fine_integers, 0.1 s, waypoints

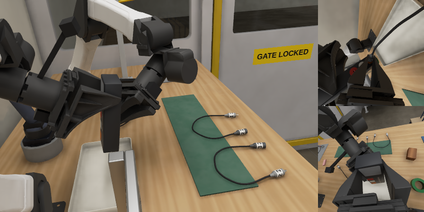R 223 -162 1071, 82 19 -54, 18 -98 -7, 55. L 201 -111 974, -64 -56 -52, 58 9 -81, 13. Camera 257 -609 1255, 11 89 -45, 99 -15 -6
22258,-16241,107088,-26290,-1842,-14229,5505,20134,-11122,97423,-14123,-21128,13708,1323

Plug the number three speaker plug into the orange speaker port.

22256,-16209,107100,-26291,-1888,-14242,5029,20134,-11121,97428,-14146,-21206,13727,844
